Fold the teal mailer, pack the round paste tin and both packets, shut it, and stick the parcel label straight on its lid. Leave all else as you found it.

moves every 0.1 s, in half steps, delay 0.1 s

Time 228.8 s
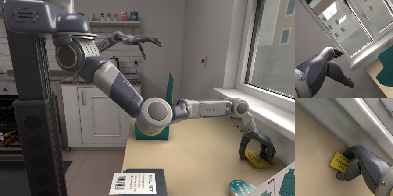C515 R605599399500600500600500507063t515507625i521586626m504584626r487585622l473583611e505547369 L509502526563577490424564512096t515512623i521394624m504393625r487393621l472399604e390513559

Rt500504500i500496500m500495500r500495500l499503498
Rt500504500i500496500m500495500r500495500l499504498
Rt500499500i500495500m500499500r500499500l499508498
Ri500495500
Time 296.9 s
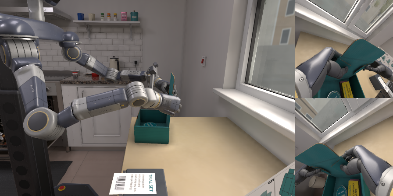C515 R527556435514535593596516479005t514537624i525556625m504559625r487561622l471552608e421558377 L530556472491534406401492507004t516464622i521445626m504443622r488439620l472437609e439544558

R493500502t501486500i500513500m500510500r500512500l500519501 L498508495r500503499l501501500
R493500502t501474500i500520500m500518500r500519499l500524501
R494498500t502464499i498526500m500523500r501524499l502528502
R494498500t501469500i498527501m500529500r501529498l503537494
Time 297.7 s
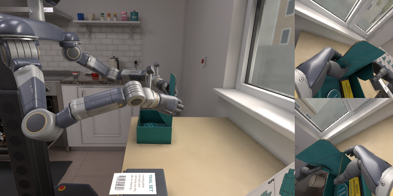C515 R525555435514536592596517479096t515491624i522599626m504603625r488604621l473600605e419559377 L530556472491533406401490506005t516464623i521446626m504444622r488442620l473438609e440543558

hold
R494498500i500503499
R494498500
R492500499
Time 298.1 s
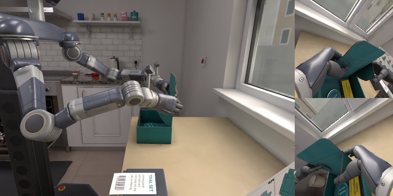C515 R524555436514536592596517479094t515492624i521598627m504602625r488603622l473600605e419559377 L530556472491533406401490506005t516465623i521446626m504444622r488442620l473438609e440543558

Re496496494
R494498498
R493496497 Lt501470486l500501500
R491498501
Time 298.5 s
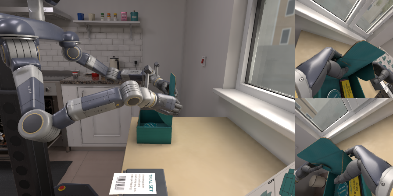C515 R523555435514536592596517479094t515492624i521598626m504602625r488603622l473600605e417559376 L530556472491533406401490506005t516465623i521446626m504444622r488442620l473438609e440543558

R493500502
R494500500
R494498500
R492498499i500504499
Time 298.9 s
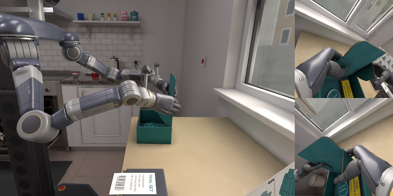C515 R521555435514536592596517479094t515492624i521599626m504602625r488603622l473600605e416560376 L530556472491533406401490506005t515465623i521446626m504444622r488442620l473439609e439543558

R492498499
R494500500i500503498
R494500500
R494498500
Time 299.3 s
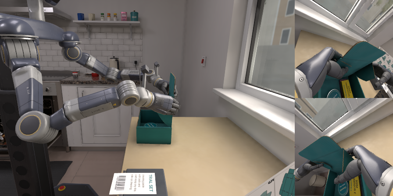C515 R520555435514536592596517479095t515492624i521602625m504602625r488603622l473600605e415560376 L530556472490533406401490507005t515465623i521447625m504444622r488442620l473439609e440543558

R492498499i500501499
R489498489i500502498
R488498476i500502498
R488498453i500504497
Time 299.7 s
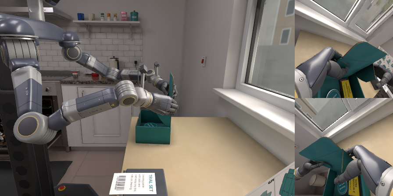C515 R519555434514536592596517479095t515492624i521601626m504602625r488603622l473600605e414561376 L530556471490533406401490507005t515465623i521447625m504444622r488442620l473439609e440543558

R487498431i500505497 Lt502470486m501505497r500501500l500501500
R487500414i500502499e481494478
R488496406i500499501
R500480410
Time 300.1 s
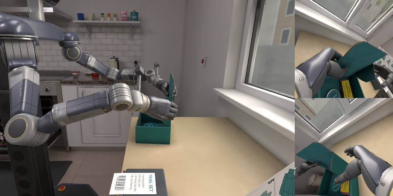C515 R516555418514535592596517479096t515492624i521605624m504602625r488603622l473600605e410561373 L530556471490533406401490507005t515465623i521447625m505444622r488442620l473440609e440543557

R514464424496500499500
R525450439484496496500
R533444452471492491500
R544440480466492489500e556424470
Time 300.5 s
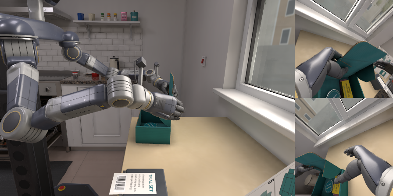C515 R519547402513542590597513480096t515492624i521602625m504602625r488603622l473600605e413554366 L530556471490533406401490507005t515465623i521447625m505444622r488442620l473440609e440543558

R554440510466492489500
R559442531466492489500
R557448541466492489500
R555450546466492489500 Lt501471487i497527485r500502500l500501500
